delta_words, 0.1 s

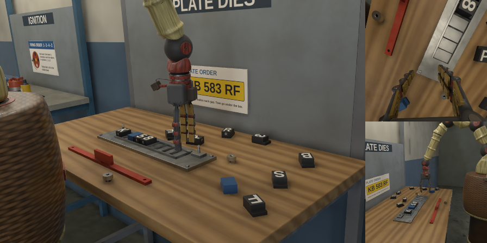R -19 353 1053, -1 100 1, 36 0 93, 70. Base. Camera 440, -2 27 96, 100 6 0

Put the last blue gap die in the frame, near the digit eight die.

R right 39 down 1 near 57 ccw 7 B500500500
